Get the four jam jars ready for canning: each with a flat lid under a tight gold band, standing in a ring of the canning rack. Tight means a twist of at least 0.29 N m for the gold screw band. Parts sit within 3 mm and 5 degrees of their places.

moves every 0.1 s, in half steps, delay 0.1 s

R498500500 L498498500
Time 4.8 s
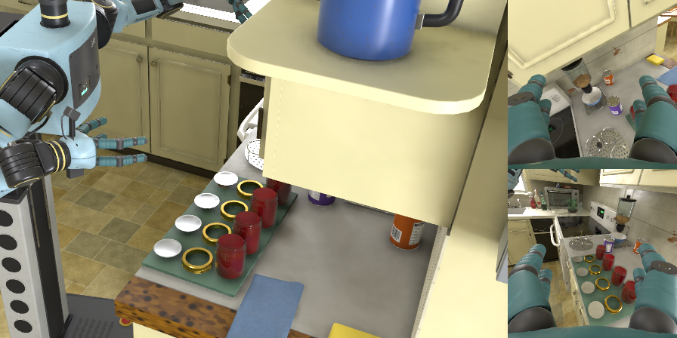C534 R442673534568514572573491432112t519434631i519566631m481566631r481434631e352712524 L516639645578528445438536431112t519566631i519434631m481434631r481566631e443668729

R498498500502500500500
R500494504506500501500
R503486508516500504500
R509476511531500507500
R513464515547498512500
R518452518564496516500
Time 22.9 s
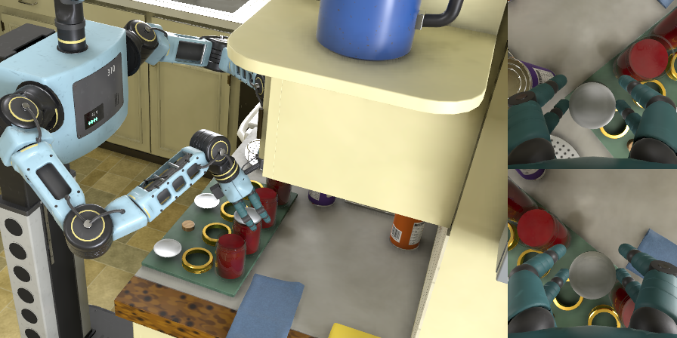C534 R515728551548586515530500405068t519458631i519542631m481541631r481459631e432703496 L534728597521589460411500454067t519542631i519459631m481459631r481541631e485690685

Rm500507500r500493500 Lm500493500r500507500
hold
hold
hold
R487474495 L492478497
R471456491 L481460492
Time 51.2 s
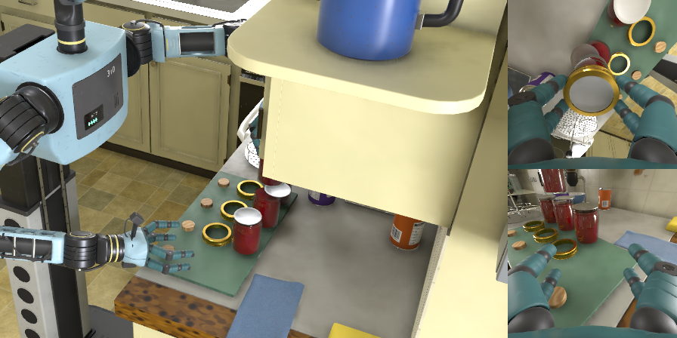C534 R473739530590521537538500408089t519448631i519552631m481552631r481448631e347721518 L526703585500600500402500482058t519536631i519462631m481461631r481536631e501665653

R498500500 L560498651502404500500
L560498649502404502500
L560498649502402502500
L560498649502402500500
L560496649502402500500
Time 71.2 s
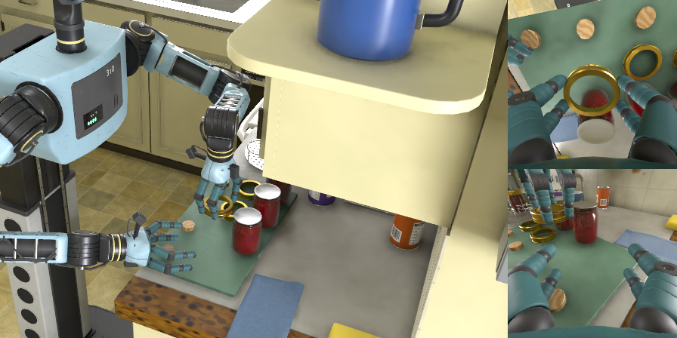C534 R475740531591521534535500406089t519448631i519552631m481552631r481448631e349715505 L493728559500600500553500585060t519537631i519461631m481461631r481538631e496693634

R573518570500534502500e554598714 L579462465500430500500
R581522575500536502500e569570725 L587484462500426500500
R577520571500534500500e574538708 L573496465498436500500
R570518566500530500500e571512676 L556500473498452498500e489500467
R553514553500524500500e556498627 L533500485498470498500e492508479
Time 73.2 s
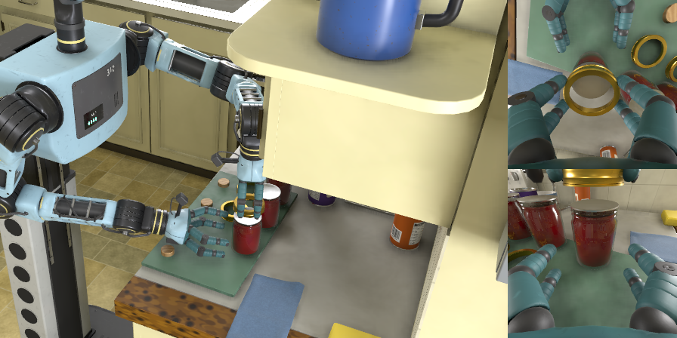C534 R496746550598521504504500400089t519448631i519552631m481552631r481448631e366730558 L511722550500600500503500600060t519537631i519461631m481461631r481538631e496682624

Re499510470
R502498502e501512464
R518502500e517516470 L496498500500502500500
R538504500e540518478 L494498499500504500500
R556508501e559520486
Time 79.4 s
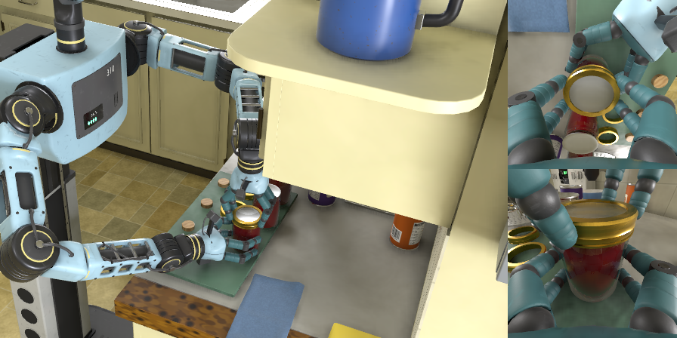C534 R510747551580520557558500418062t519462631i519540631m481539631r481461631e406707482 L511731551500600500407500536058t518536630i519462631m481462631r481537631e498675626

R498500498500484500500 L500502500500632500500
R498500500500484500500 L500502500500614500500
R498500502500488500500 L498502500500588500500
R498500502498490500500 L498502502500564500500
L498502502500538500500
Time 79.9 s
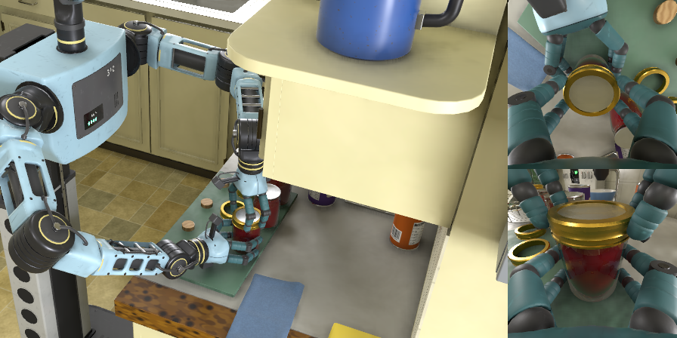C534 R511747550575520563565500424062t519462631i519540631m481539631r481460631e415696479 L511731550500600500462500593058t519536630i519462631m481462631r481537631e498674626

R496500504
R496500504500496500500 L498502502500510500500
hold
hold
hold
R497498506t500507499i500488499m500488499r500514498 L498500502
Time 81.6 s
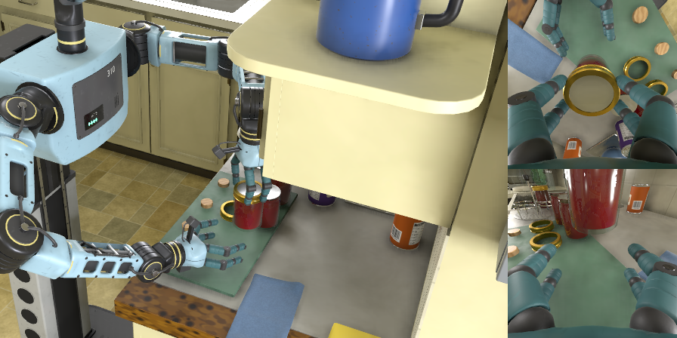C534 R497744542577521560562501421089t519447632i519552631m481553631r481448631e400692473 L511710552500600500462500593058t519536630i519462631m481462631r481536631e498665627

R451478555498526500500e465532511 L505470622500452500500
R457482560500528498500e497520508 L507486644500446500500
R461488556500528500500e509522511 L509494658502442500500
R466492545500524500500 L507498664502438502500
R475494532500516500500 L506498668502438502500
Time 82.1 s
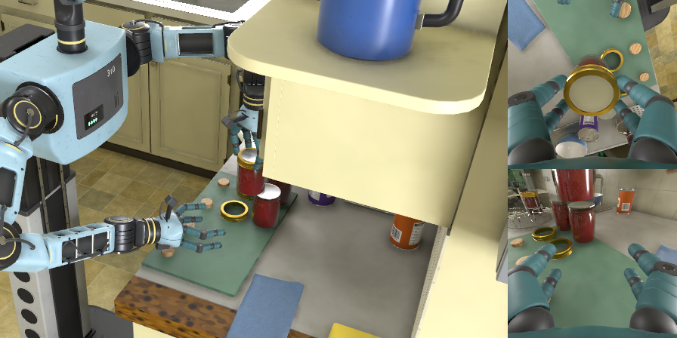C534 R488739551587521544545500411089t519447632i519552631m481553631r481448631e391699475 L512703574501600499434501575058t519536630i519462631m481462631r481536631e501663649

R486496519500510498500 L506498668502438502500
R493498509 L506498668502436502500
L505498666502436502500
L505496666502436502500
L505498666502436502500
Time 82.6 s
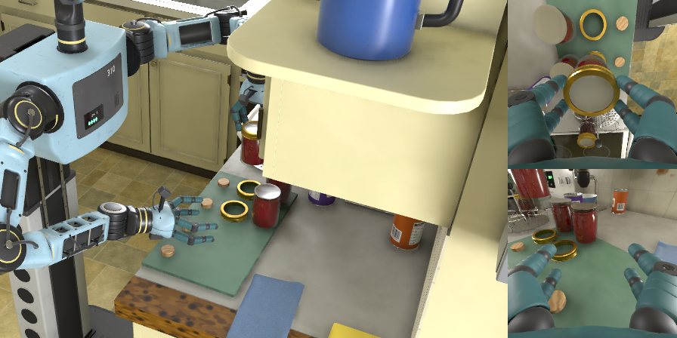C534 R485739555590521537538500408089t519447632i519552631m481553631r481448631e392701476 L514703607501600499409501541058t519536630i519462631m481462631r481536631e493665679

L505496666502438502500
L505498666502438500500
L505498666502438500500
L509496662502438500500
L518496651502442500500
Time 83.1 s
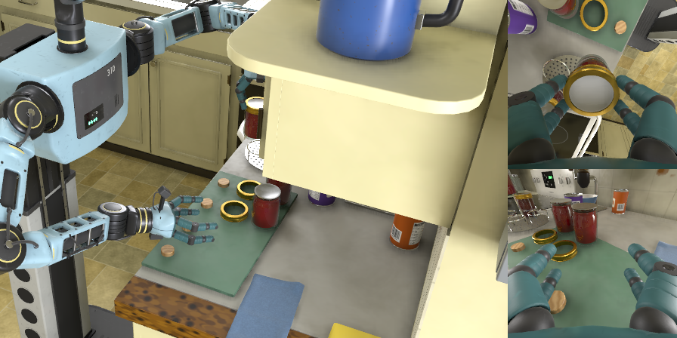C534 R485739555590521537538500408089t519447632i519552631m481553631r481448631e392702476 L516703640500600499400500500058t519536630i519462631m481462631r481536631e473667701

L531496634502448500500
L543500617502454500500
L552504602502458500500
L550518584502466500500
L540540563502474500500
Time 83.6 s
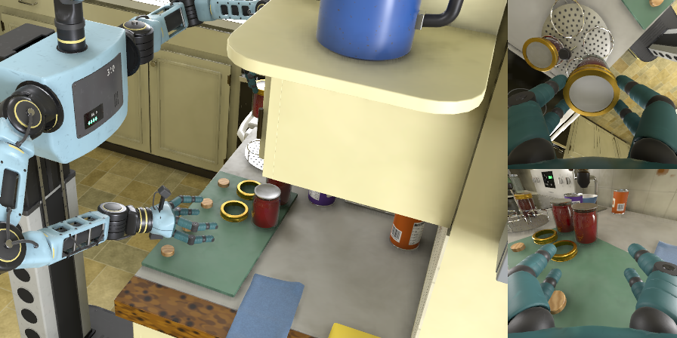C534 R485739555590521537538500408089t519447632i519552631m481553631r481448631e392702476 L522703666500600499406500465058t519536630i519462631m481462631r481536631e461667709

L526556540502484500500
L512560521
L503550508
L498530502
hold
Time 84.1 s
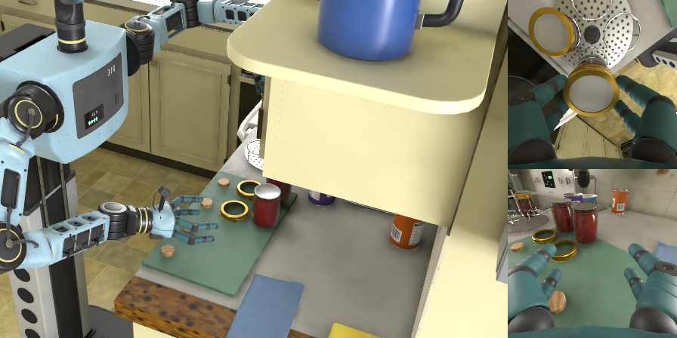C534 R485739555591521537538500408089t519447632i519552631m481553631r481448631e392702476 L528713675499600500411499455058t519536630i519462631m481462631r481536631e460668709

hold
hold
hold
L498496498500498498500
hold
R496498496 Li501526495m501526495r501476495
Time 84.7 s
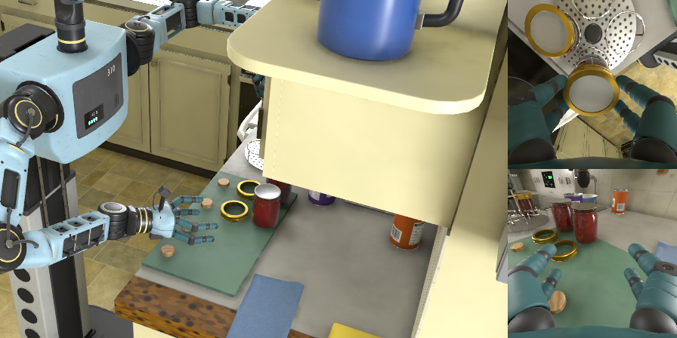C534 R485739555591521537538500408089t519447632i519552631m481553631r481448631e392702476 L528715675500600500411500454058t519536630i519462631m481462631r481536631e460668709

L496494498500500500500
hold
Li501527495m501526495r501476495
Li501527495m501526495r501476495
Li501526495m501526495r501476495
hold
L498502498i501526495m501526495r501476495
L498516496i501526495m501526495r501476495
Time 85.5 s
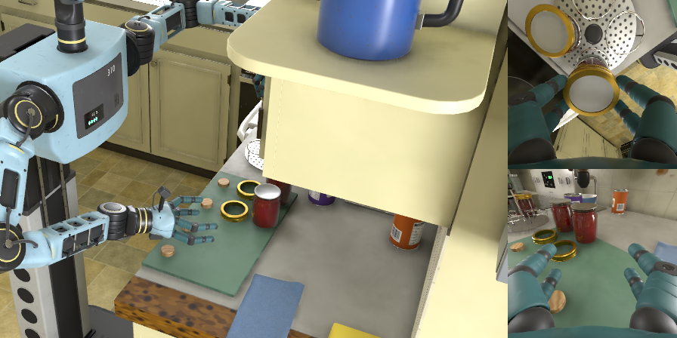C534 R485739555591521537538500408089t519447632i519552631m481553631r481448631e392701476 L528715675500600500411500454058t519536630i519462631m481462631r481536631e460668709

L498530496i501526495m501526495r501476495
L496538496i501526495m501526495r501476495
L496542496i501526495m501526495r501476495
L496544498i501526495m501526495r501476495
L496544498i501526495m501526495r501476495
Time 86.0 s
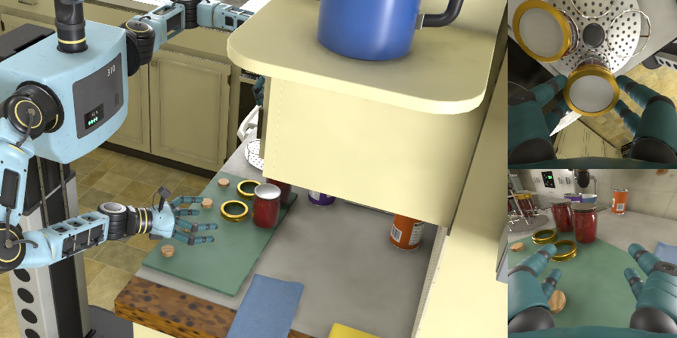C534 R485739555591521537538500408089t519447632i519552631m481553631r481448631e392701476 L528722674500600500411500454058t519536630i519462631m481462631r481536631e460668709

L496544498i501526495m501526495r501476495
L498538498i501526495m501526495r501476495
L498528498i501526495m501526495r501476495
L496516498i501526495m501526495r501476495
L496506498i501526495m501526495r501476495
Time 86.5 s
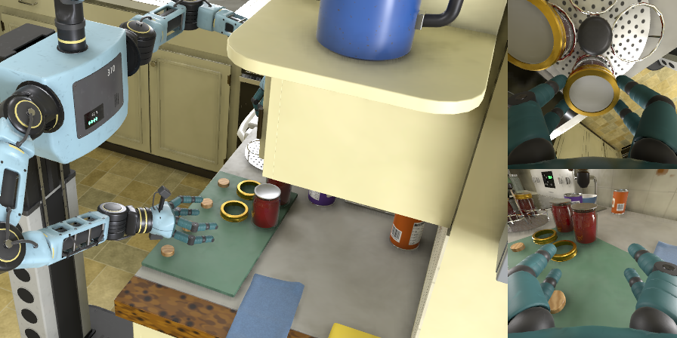C534 R485739555591521537538500408089t519447632i519552631m481553631r481448631e392701476 L528731674500600500411500454058t519536630i519462631m481462631r481536631e460669709

Li501526495m501526495r501476495
Li501526495m501526495r501476495
Li501526495m501526495r501476495
Li501526495m501526495r501476495
L498500500t499487499i501521497m501521497r501481497
Lt500495499i500508499m500508499r500493499
Lt500501500i500499500m500499500r500501500
Lt500503500i500497500m500497500r500503500
L498498498t500504500i500495500m500495500r500504500
Lt500510500i500491500m500490500r500510500
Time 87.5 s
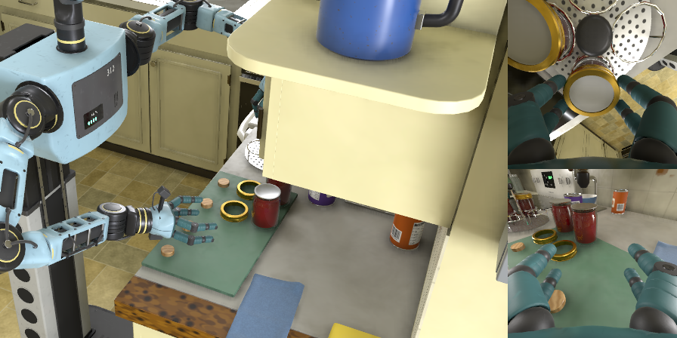C534 R485739554591520537538500408089t519447632i519552631m481553631r481448631e392701476 L528732674500600500411500454064t519539630i519459631m481459631r481539631e460669709

Lm500493500
Lt499506500i500496500m500497500r500506500
Lt499501500r500502500
L496498500i500501500
L496496500t500503500i500498500m500497500r500503500
L496474500
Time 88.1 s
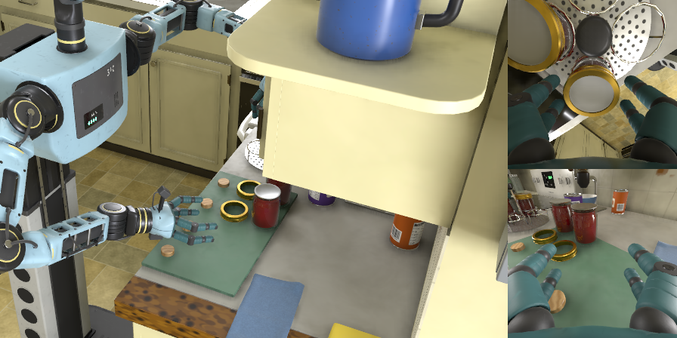C534 R485739555591521537538500408089t519447632i519552631m481553631r481448631e392701476 L528732674500600500411500454079t518547630i519452631m481453631r481547631e460669709

L498448498500498500500
L495414492500490498500t500501501
L492394483500476498500
L483404465498448496500
L477428448495418492500
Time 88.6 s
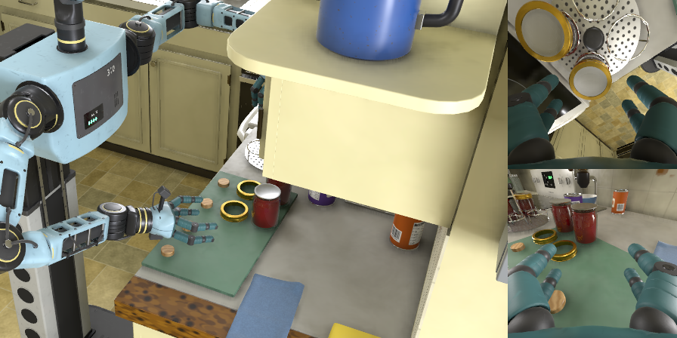C534 R485739555591520537538500408089t519447632i519552631m481553631r481448631e392701476 L528719673501600500415501448084t518551631i519450631m481450631r481550631e460668709

L470458433493394491500
L469478427491384491500
L467492425487380491500
L469498423485380491500
L467500423483380492500
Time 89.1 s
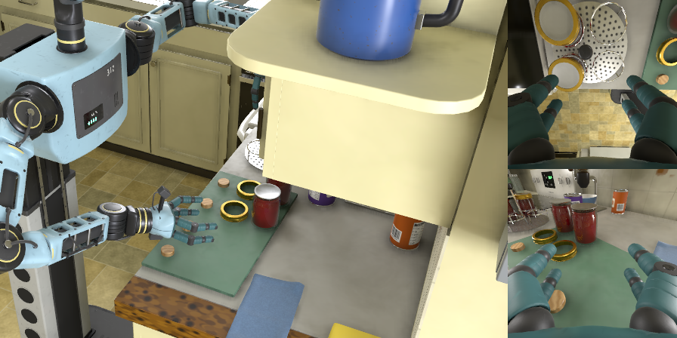C534 R485739555591520537538500407089t519447632i519552631m481553631r481448631e392701476 L523712660509600498471501404084t518550631i519450631m481450631r481550631e460667709

L467502423481380492500
L467502425479380492500
L469502425477380492500
L469502423473380492500
L469502421471382495500
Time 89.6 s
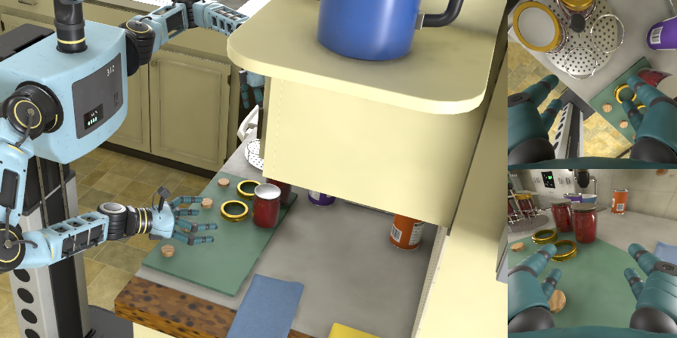C534 R485739554591520537538500407089t519447632i519552631m481553631r481448631e392701476 L517712645518598496550488415084t518550631i519450631m481450631r481550631e462667708

L466506417469382495500
Re500500500 L468508415466384497500e544504474
L467512409462384498500e549502469
L467516405460386500500e555502463
L464524397456386504500e564508452
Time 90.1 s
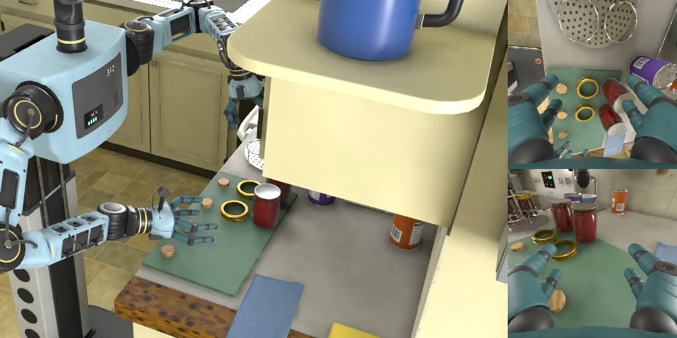C534 R485739554591520537538500407089t519447632i519552631m481553631r481448631e392701476 L512714627526596492595473481084t518550631i519450631m481450631r481550631e470669704

L463532387450388507500e569512439
L462540377447390511500e572524429
L464548371445394513500e573532419
L466562375451404517500e570542411
L471574384458416520500
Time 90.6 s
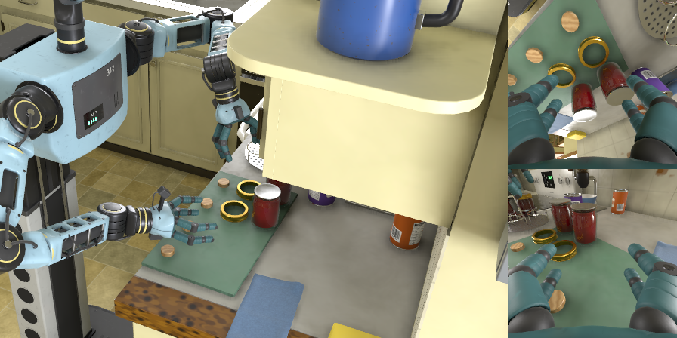C534 R485739554591521537538500407089t519447632i519552631m481553631r481448631e392701476 L506721604531593482579485559084t518550631i519450631m481450631r481550631e484672692

L479584402470432521500
L487586421480448522500
L493576442488464519500
L496560462493476515500
L498538478
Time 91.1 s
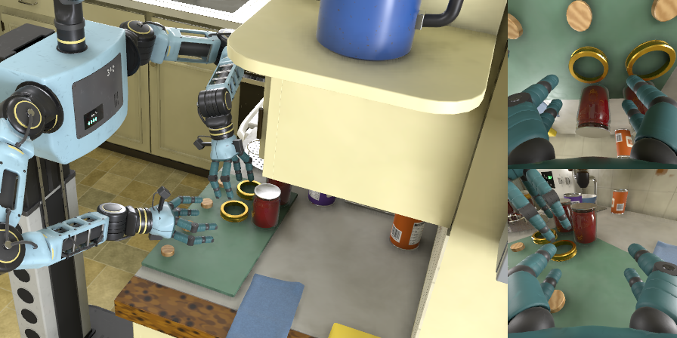C534 R485739554591521537538500407089t519447632i519552631m481553631r481448631e392701476 L502737586526594478549506587084t518550631i519450631m481450631r481550631e494682675

hold
hold
hold
hold
L502508500507498507500
L504516500513498515500
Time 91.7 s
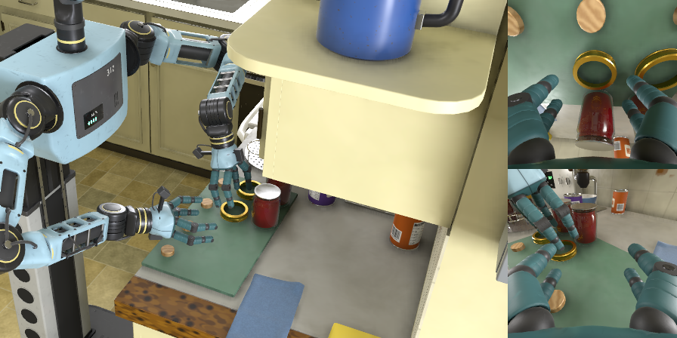C534 R484739554591520537538500408089t519447632i519552631m481553631r481448631e392701476 L502741584524595478545508589084t518550631i519450631m481450631r481550631e494685672

L506526497520500522500
L506532495523500526500
L504538496525500528500
L504540496523500526500
L502538498518500520500
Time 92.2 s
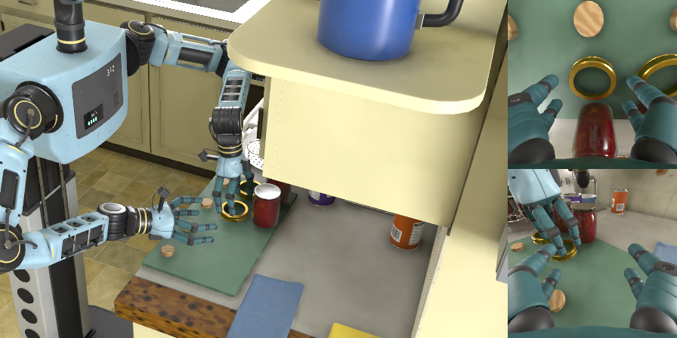C534 R485739554591520537538500407089t519447632i519552631m481553631r481448631e392701476 L503746584511599491544504590084t518550631i519450631m481450631r481550631e496686665

L500532500513500515500
L498520502
L498510502504500504500
hold
hold
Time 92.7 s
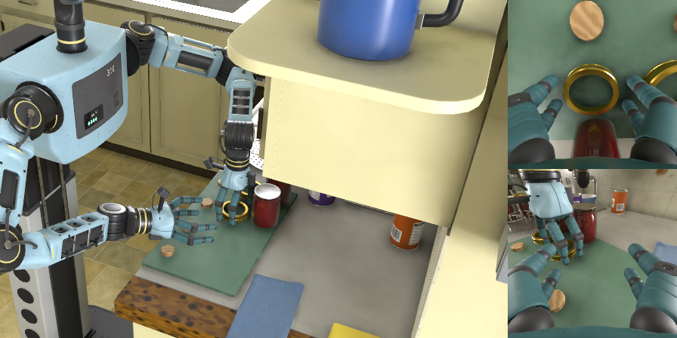C534 R484739554591520537538500407089t519447632i519552631m481553631r481448631e392701476 L504752584500600500544500590084t518550631i519450631m481450631r481550631e497688660

hold
Lt500495500i500506500m500506500r500494500
Lt500489500i500512500m500512500r500488500
Li500512500m500512500r500488500
Lt500489500i500512500m500512500r500488500
Lt500499500i500502500m500502500r500498500
